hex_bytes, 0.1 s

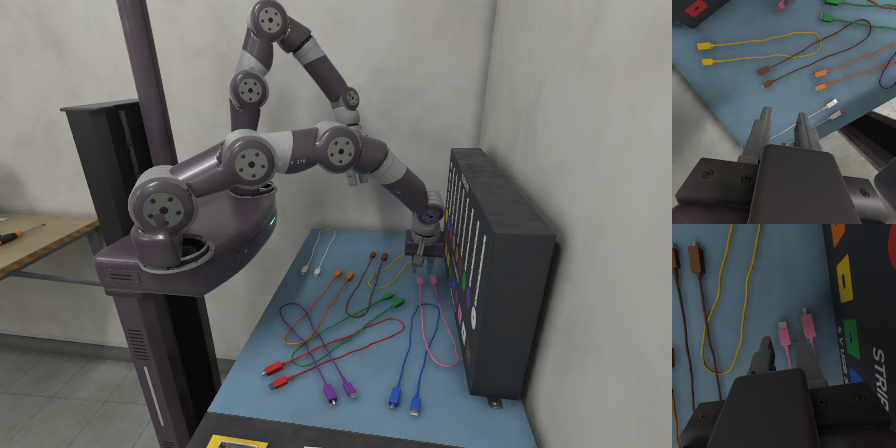R 217 506 865, 7 93 37, 98 0 -19, 27. L 56 307 1027, 15 97 -19, -79 1 -61, 30. Base. Camera 562, -1 40 92, 100 3 0

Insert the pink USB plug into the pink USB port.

7F680A81481E8147E8B57800800800800800800AD9800800800
